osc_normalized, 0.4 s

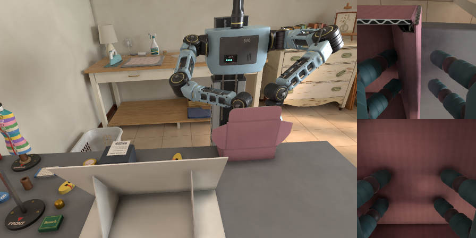R 498 -76 776, 0 0 -100, -2 100 0, 50, tips 18 -34 130, 19 33 130, -19 28 130, -19 -41 131. L 484 56 794, 14 -5 -99, -1 100 -5, 32, tips 18 22 131, 19 -27 133, -19 -24 131, -19 21 131. Base. Camera 1236 -293 1332, -88 -3 -47, -1 100 -6

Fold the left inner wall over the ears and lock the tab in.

[0.000, -0.003, -0.001, 0.000, 0.000, 0.000, -0.08, 0.000, -0.012, 0.001, 0.000, 0.020, 0.001, 0.000, 0.022, 0.001, 0.000, -0.024, 0.002, 0.000, -0.007, 0.000, 0.000, 0.000, 0.000, 0.71, 0.000, -0.012, -0.003, 0.000, 0.020, -0.009, 0.000, 0.009, -0.004, 0.000, -0.015, -0.002, 0.000, 0.000, 0.000]
